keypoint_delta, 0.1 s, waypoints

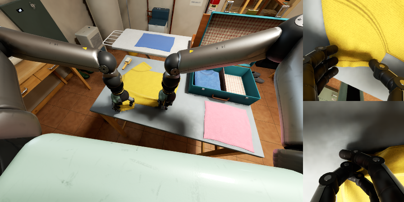R 84 551 311, 0 100 0, -96 0 27, 0, tips 0 7 141, 23 -14 139, 0 20 152, -23 -10 141. L -167 548 305, -1 100 0, 97 1 23, 54, tips 0 37 145, 23 -35 147, 0 -35 147, -23 -35 147. Base. Head 8 58. Camera 576, 0 85 53, 100 0 0

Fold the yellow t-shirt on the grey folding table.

R499501500t500518486i500500500m500463484r500495497 L500506500t500500500i500501500m500500500 E497498
